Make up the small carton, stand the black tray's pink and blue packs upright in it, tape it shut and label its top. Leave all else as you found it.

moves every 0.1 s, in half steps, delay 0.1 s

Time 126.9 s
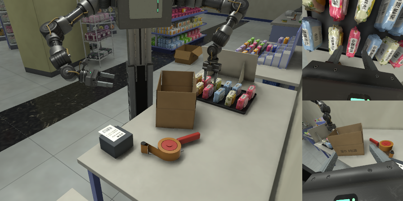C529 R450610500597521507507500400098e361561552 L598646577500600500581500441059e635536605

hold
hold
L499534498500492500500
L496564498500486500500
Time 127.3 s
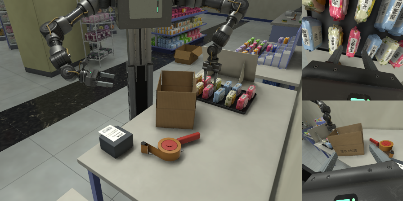C529 R449610499598521507507500400098e361561552 L598647577500600500581500442059e635536605

L497574499500488500500
L499556498500494500496
L499532498
L500514500500500500478
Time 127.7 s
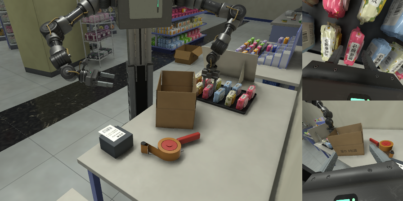C529 R450610499597521507507500400098e361561552 L598660576500600500585500448057e631546603

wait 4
L500500500500500500490
hold
L498494501
L498480501
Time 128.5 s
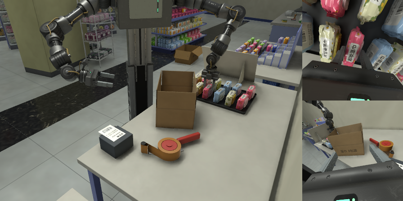C529 R450610500597521507507500400098e361561552 L597660576500600500585500448045e631546603

L500446500e515458505
L501412497
L500386488
L497378476
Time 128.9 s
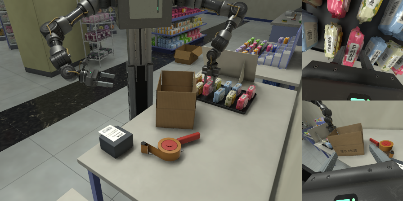C529 R450610499597521507507500400098e361561552 L598648576500600500585500447045e635536605

L494380456500492500500
L489384441500484500500
L482390429500480500500e484432458
Re500498500 L475398424500480500500e473434448
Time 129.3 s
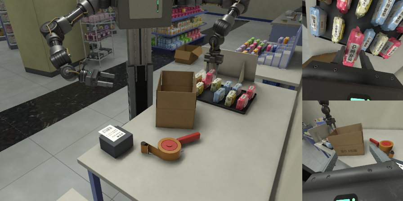C529 R450610500598521507507500400098e361561552 L597627569500600499588500452045e635525603

L462404420500478500500e466436441
L451410420500476500500
L436416422500476500500
L424426427500476500500e436442427
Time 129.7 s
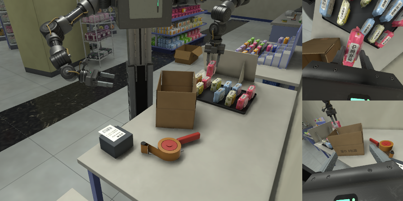C529 R450610500598521507507500400098e361561551 L590608553500600499594500466045e629513592

L409436436500476500500e425442424
L398444445500476500500e420450427
L386454460500482500500e418464431
L382462469e408462434
